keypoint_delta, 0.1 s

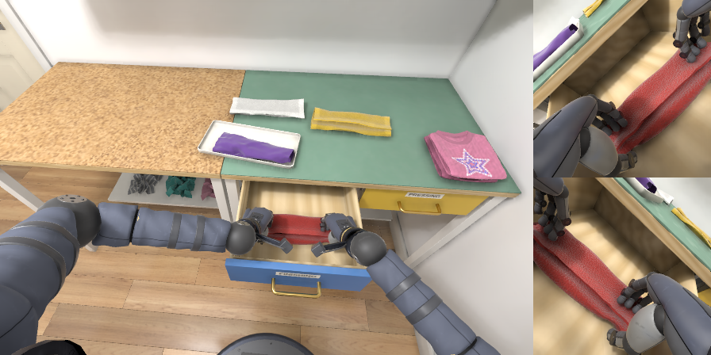R 181 716 334, -5 100 7, -12 -7 99, 41, tips 15 20 124, 21 75 125, 4 76 124, -13 73 122, -28 75 109. L -5 716 350, 5 100 5, -29 6 -96, 40, tips 15 -20 124, 21 -74 125, 4 -75 125, -13 -74 121, -28 -74 109. Base. Head 5 52. Camera 1401, 0 79 62, 100 0 0

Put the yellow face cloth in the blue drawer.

R500498500500499501501501493t500499500i500499500m500498501r500501500l499500500 L500498498501500504499501495t500500500i500500500m500501500r500500500l500498500 B500500500
